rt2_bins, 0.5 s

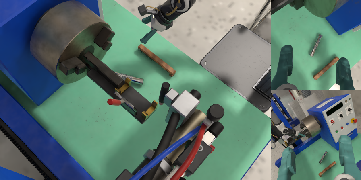R 345 -62 704, 41 91 -7, 89 -41 -18, 72. L 332 556 472, 42 38 -83, 62 -78 -4, 72. Camera -41 1028 1304, 27 -31 -91, -73 -68 1

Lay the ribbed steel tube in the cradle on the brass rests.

0 128 128 128 128 128 128 0 180 115 94 114 134 93 0
